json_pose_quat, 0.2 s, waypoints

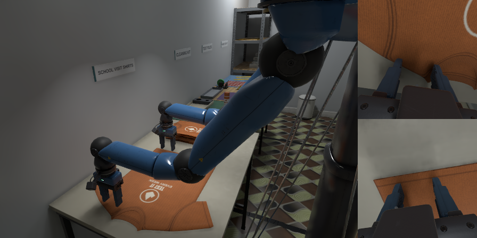R 609 -187 39, 0 0 -100, -100 -1 0, 53. L 609 247 38, 0 0 -100, -100 -1 0, 53. Base. Camera 79 704 619, 42 -83 -37, -90 -44 -3
{"right": {"position": [0.609, -0.187, 0.039], "rotation": [0.001, 0.709, -0.705, 0.001], "gripper": 0.053}, "left": {"position": [0.609, 0.247, 0.038], "rotation": [0.001, 0.709, -0.705, -0.002], "gripper": 0.053}, "base": [0.000, 0.000, 0.000]}

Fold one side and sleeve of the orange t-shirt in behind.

{"right": {"position": [0.612, -0.184, 0.026], "rotation": [0.002, 0.713, -0.701, 0.006]}, "left": {"position": [0.612, 0.246, 0.025], "rotation": [-0.001, 0.712, -0.702, 0.002]}}
